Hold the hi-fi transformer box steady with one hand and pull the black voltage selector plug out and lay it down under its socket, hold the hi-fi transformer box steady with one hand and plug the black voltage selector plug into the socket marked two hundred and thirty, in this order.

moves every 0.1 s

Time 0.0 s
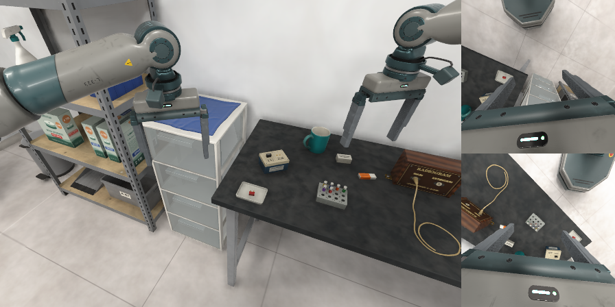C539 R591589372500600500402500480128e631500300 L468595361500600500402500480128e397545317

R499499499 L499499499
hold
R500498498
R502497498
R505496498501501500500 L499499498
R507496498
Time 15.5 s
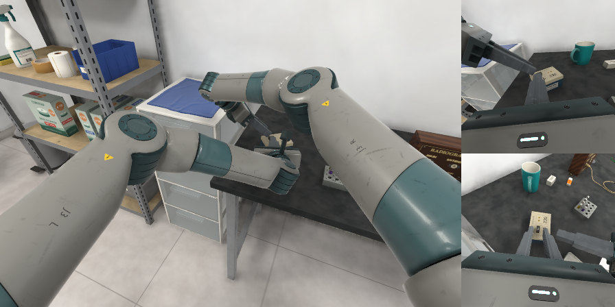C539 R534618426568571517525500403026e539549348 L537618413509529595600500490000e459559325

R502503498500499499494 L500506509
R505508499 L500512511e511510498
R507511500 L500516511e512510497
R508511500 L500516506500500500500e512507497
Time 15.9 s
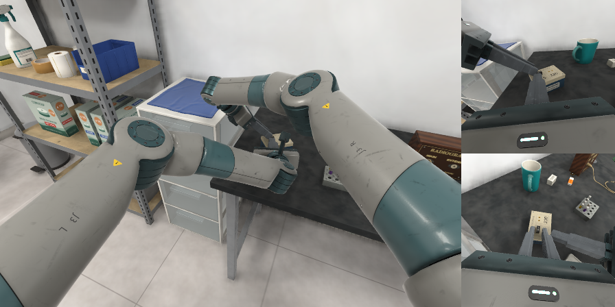C539 R536621426569570518525500403020e540550349 L538622417509529595600500490000e462561324

R509510500 L499513503
R507508500 L499509500
R506506500 L499508498
L500510498e505505498
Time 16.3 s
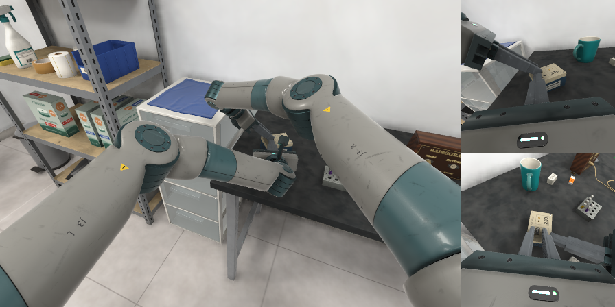C539 R538624427569570518525500403020e541552350 L537624418509528596600500490000e464563325

R502502500500500500480 L500513498
L500514498
hold
L500515498
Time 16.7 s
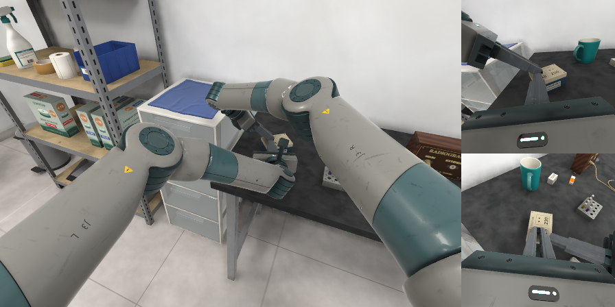C539 R538625428569570518525500403009e541553350 L537625419509526596600500491000e465564325

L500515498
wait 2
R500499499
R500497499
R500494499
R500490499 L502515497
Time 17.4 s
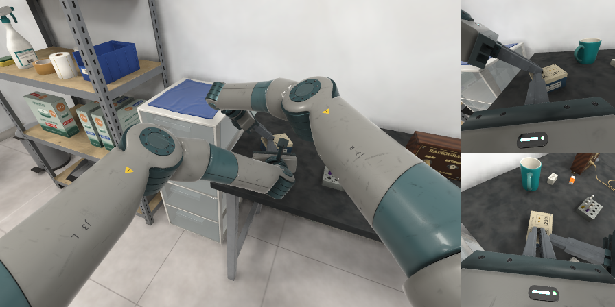C539 R538625428569571518526500403009e541553350 L537624419508525596600500491000e465564325

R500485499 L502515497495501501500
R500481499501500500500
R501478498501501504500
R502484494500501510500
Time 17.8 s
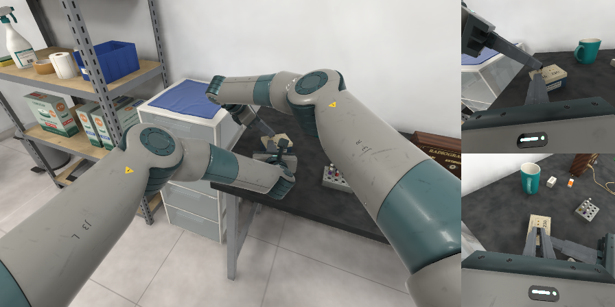C539 R539619427568571518525501403010e544549351 L537625419508525596600500491000e465564325

R505488492500501519500
R507490488500502526500e568471499
R508492483499502532500e581474495
R508495480499503535500
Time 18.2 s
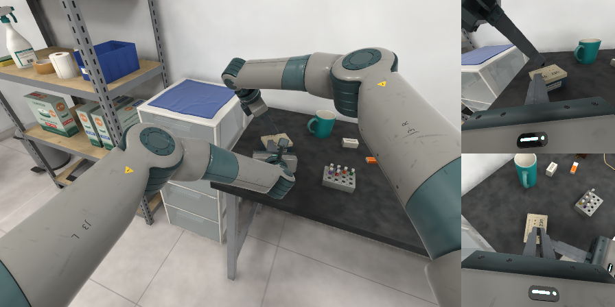C539 R540615424548586518523508403009e565539350 L537624419509525596600500491000e465564325

R509500477498503537500
R509505477497504538500
R508510478496504539500
R507515480495504539500e576528474
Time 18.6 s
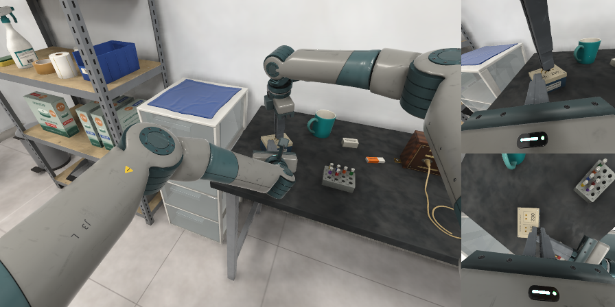C539 R543616416508599515514514402009e595540344 L537624419509525596600500491000e465564325

R506520484494504539500e567535472
R504523487493504538500e555540474
R503527491492504537500
R503528495493503536500
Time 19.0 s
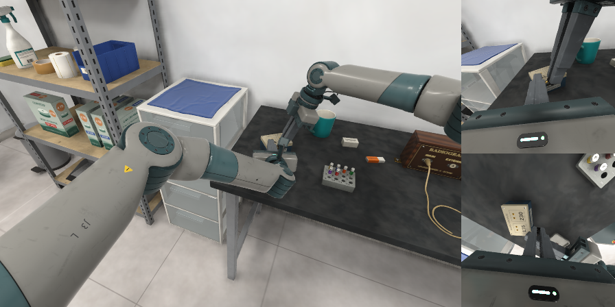C539 R545623411466594508505510401009e615552336 L537624419509525596600500491000e464563325

R502529497493503533500
R502528499494503529500 L500515497
R501526500495502523500
R500523500496501516500
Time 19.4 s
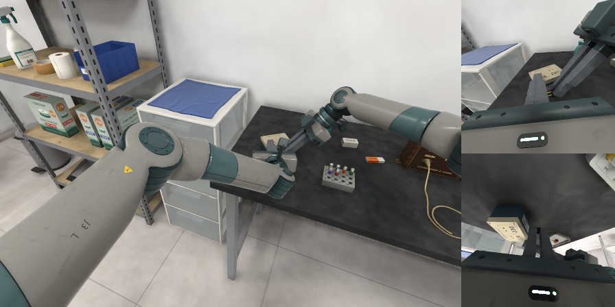C539 R545632411436577502500503400009e620568331 L537624419509525596600500491000e464563325

R500518500498501509500
R499513500
R499508500
R499505500
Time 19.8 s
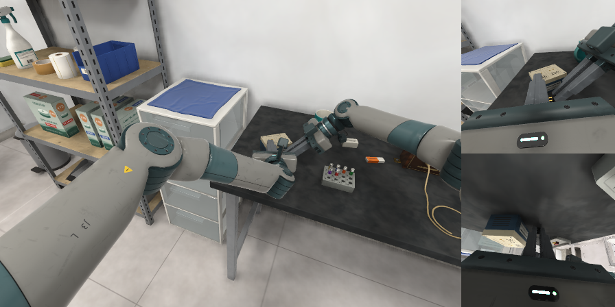C539 R546637411430571502499501400009e620573330 L537624419508525596600500491000e464563325

hold
hold
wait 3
R499502502
hold
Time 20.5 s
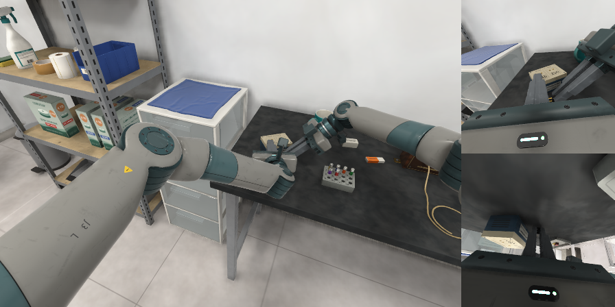C539 R545638411430571502499501400009e620574331 L537624419509525596600500491000e464564325

R499502502
R500502502500500500500
hold
hold
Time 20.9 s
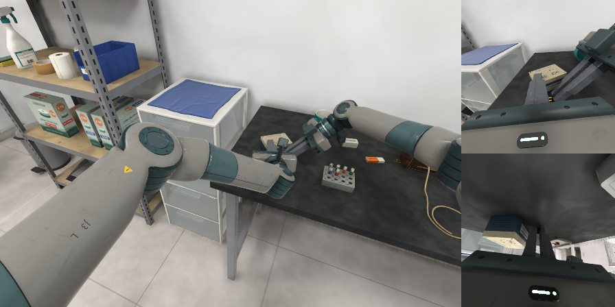C539 R545638411430571501499501400009e619574331 L537624420509525596600500491000e464564325

hold
R500502500500500500510
hold
hold
hold
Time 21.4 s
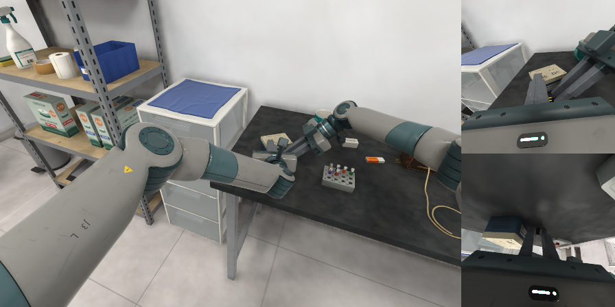C539 R545638411430571501499501400019e619574331 L537624419508525596600500491000e464563325

hold
R503497500
R506493500e502492501
R510489500e503492501
R511487500
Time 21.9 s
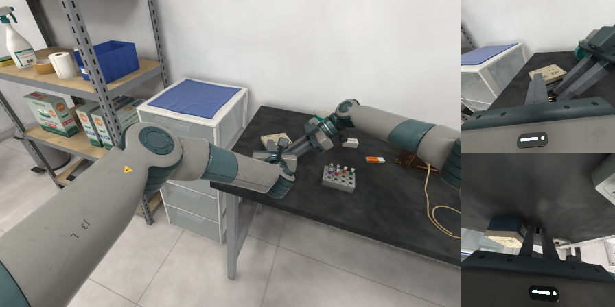C539 R547636411430571501499501400019e620572331 L537624419509525596600500491000e464563325

R508490500
hold
hold
hold
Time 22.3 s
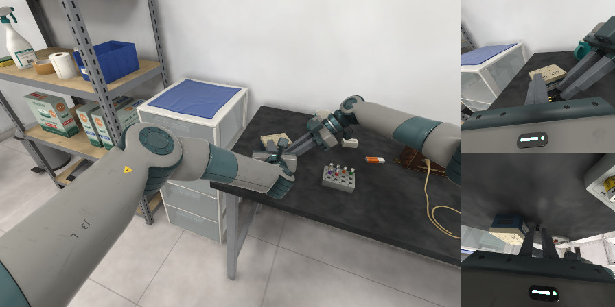C539 R549634411430571501499501400019e621571330 L537624419509525596600500491000e464563325

hold
R496505501499500500500
R492509501
R489512501
R489511501
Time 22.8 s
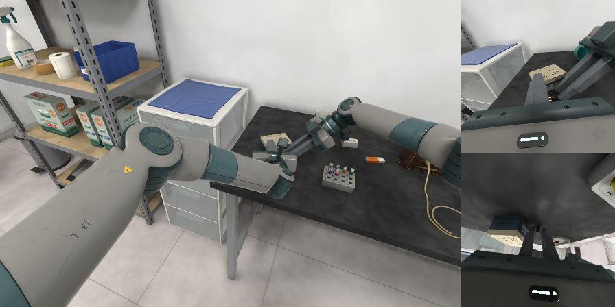C539 R548636411430571501499500400019e619572331 L537624419508525596600500491000e464563325

R491509500
hold
hold
R499501500
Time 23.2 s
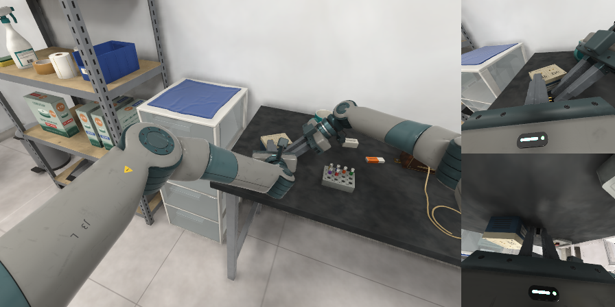C539 R545638411430571501499500400019e618574331 L537624419508525596600500491000e464563325

R499501500500500500481
hold
hold
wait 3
R500497501
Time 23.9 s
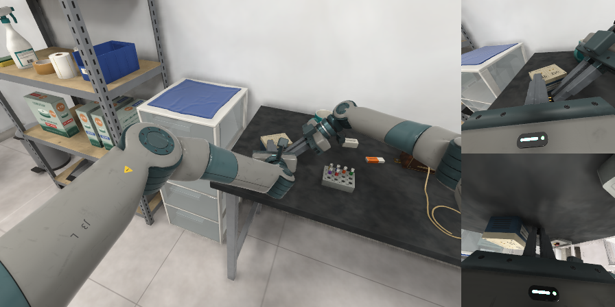C539 R545638411430571501499500400009e618574331 L537624419509525596600500491000e464564325

R500493501
R500487501501500496500
R500482500502500492500
R500477500504499485500
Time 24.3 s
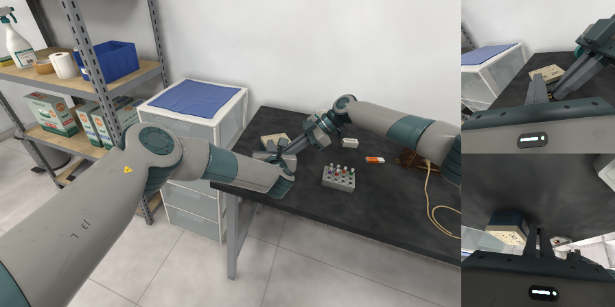C539 R545634411434575502499502400009e619571331 L537624419508525596600500491000e464563325

R499474501505498480500e496462508
R499472502506498473500
R499471504507497469500
R501471508507497465500
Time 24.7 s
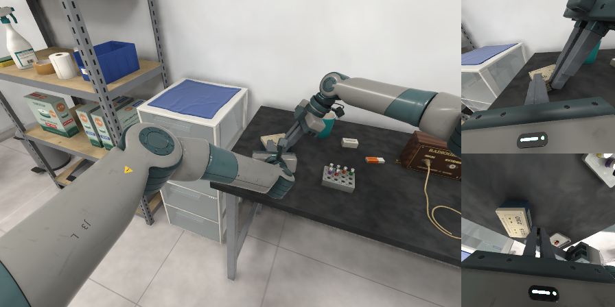C539 R545625412459591507504509400009e617557334 L537624419508525596600500491000e464564325

R502472511507497463500
R503476515506497462500e447457525
R503479519505496462500e438463525
R504484523504496462500e429471525
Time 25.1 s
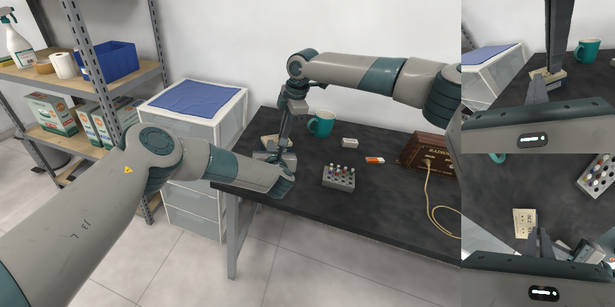C539 R546617417500599512513512402009e602543342 L537624419508525596600500491000e464564325

R504489525504496462500e423482524
R504495526503496461500e416492521
R504499525502497462500
R503503523501497464500
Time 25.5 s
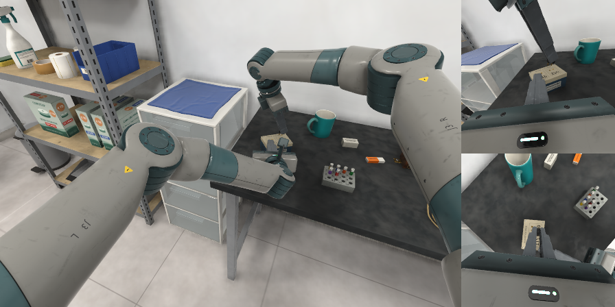C539 R548615426541590516521508403009e576538349 L537624419509525596600500491000e465564325

R502507519501498467500
R502512514500498472500
R501514510500498478500
R500514505
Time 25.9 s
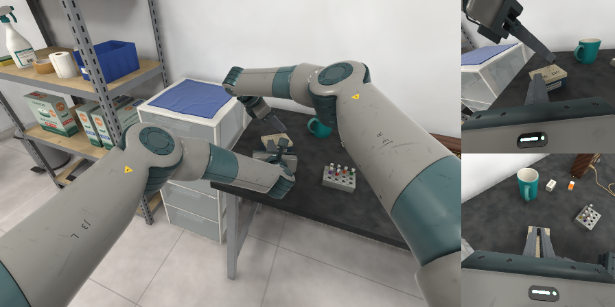C539 R549618430566573517524501403009e553546351 L537624419509525596600500491000e465563325

R500512502500499494500
hold
hold
R500502500
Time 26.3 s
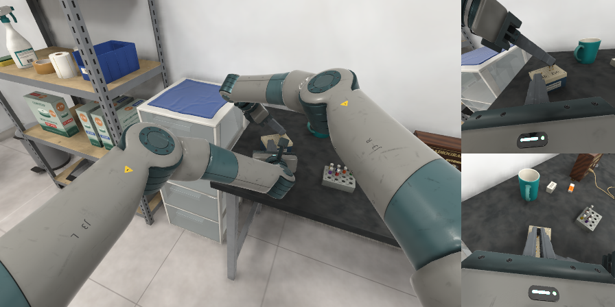C539 R549620431569571518525500403009e549550351 L537624419509525596600500491000e465563325

hold
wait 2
R500503499
R500505499
R500507500
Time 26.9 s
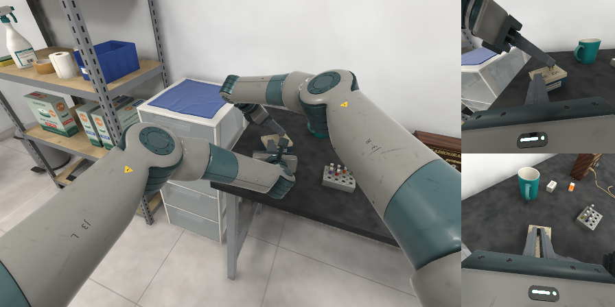C539 R549621431568571518525500403009e549550351 L537624419509525596600500491000e465563325

R500507500
R500507500
R500508500
R500507500499500500500
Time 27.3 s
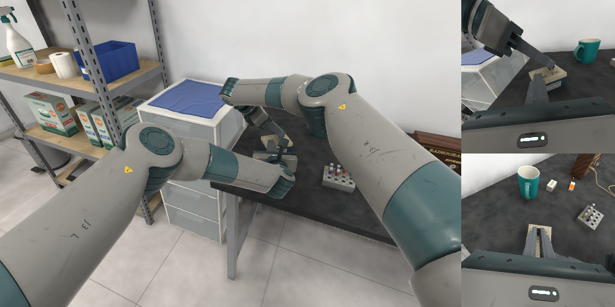C539 R549623431569570518525500403009e549552351 L537624419509525596600500491000e465564325

hold
hold
hold
R500507500
R500511500
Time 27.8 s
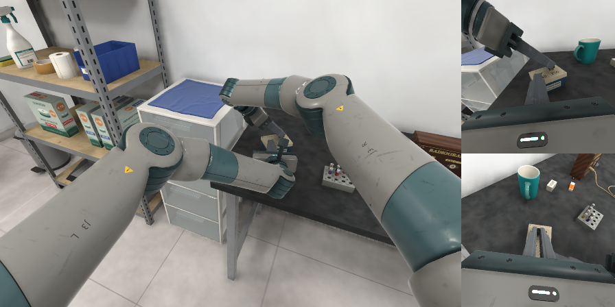C539 R549623431569570518525500403009e548553351 L537624419509525596600500491000e465564325

R500514500
R500517500
R500517500
R500514500
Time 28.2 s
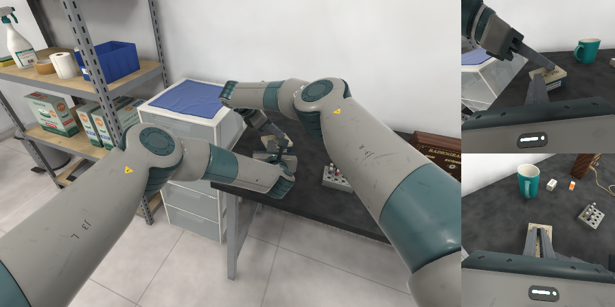C539 R549624431570570518525500403009e547554352 L537624420509525596600500491000e465564326

R500511500
R500508500499500501500
R500503500
R500499500
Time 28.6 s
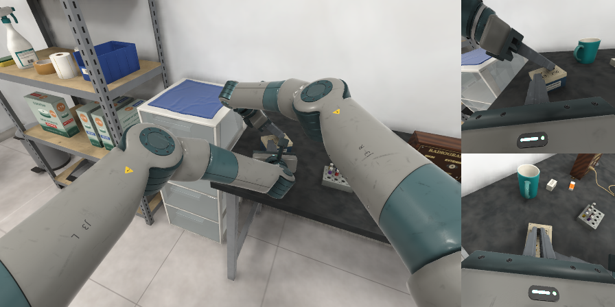C539 R549624431570570518525500403009e547554352 L537624420509525596600500491000e465564326

L501515498
R500498500
hold
hold
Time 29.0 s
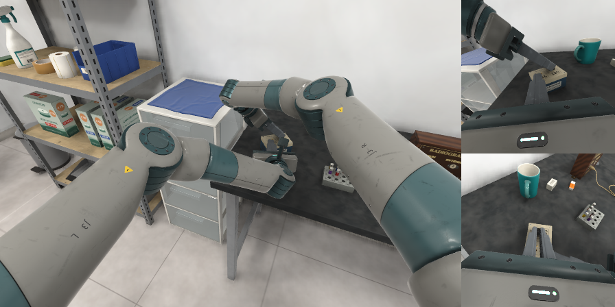C539 R549624431569570517525499403009e548553351 L537624419509525596600500491000e465563325

R500500500500500500513 L501513497
L501511497
L501508497
R499499500 L500504497
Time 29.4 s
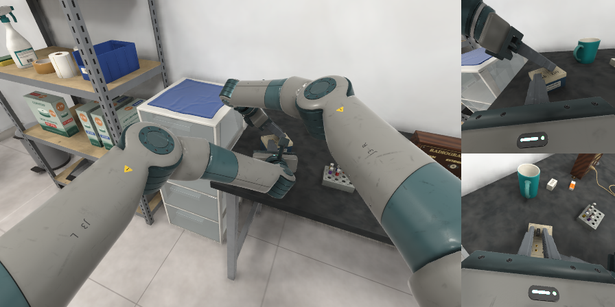C539 R549624431569570517525499403022e548553351 L538624419509526596600500491000e465563325

R498494499 L499496496
R495485497e495490499 L499487494e497483502
R491471494e496481498 L498474486
R488457491e496475498 L497464475
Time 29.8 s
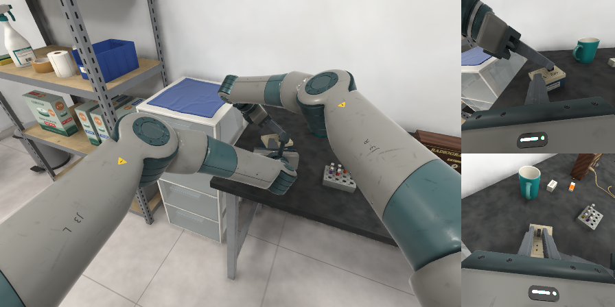C539 R548620429569570517525499403022e548549349 L537621416509529595600500490000e463557324

R486449488e497471497 L495464464
R486449487e497471496 L495470459
R489459489 L495479465
R492472492 L497487474
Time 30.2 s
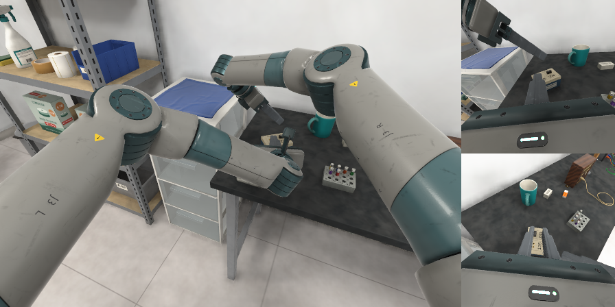C539 R543604427569570518525500403022e549538349 L536610405510529595599500490000e459547325

R496485495 L497493486
L498497493
hold
hold
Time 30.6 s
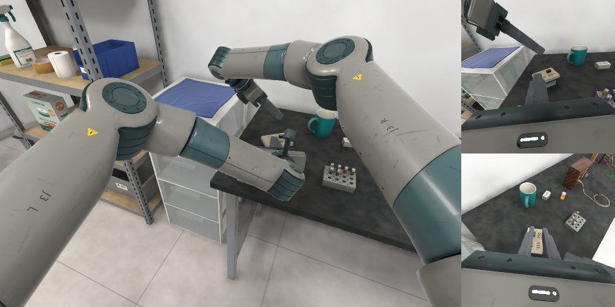C539 R542600425569570517525499403022e549536348 L536609401509529595600500490000e458545325

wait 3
R499498497
R499497496
hold
hold
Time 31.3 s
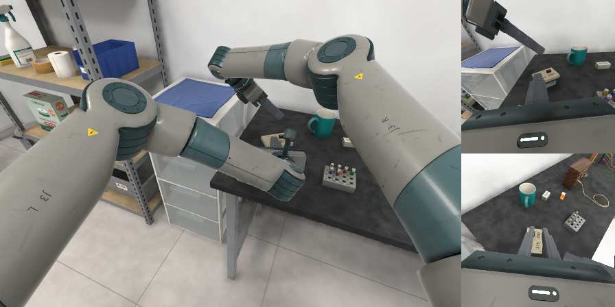C539 R542600425569570517525499403022e549535348 L536609401509529595600500490000e458545325

hold
hold
hold
hold
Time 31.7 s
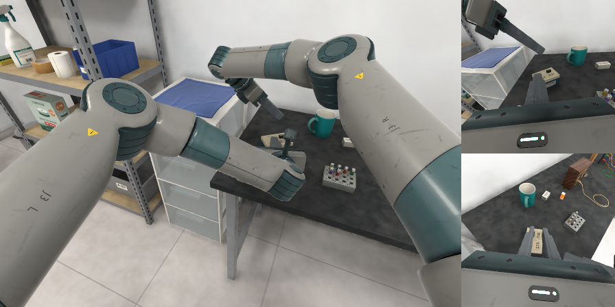C539 R542600425569570517525499403022e549535348 L536609401509529595600500490000e458545325

hold
hold
hold
hold
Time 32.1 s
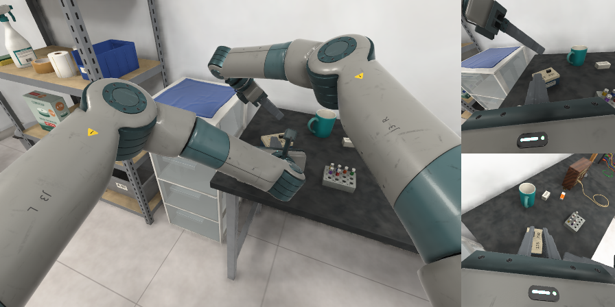C539 R542600425569570517525499403022e549535348 L536609401509529595600500490000e458545325

done
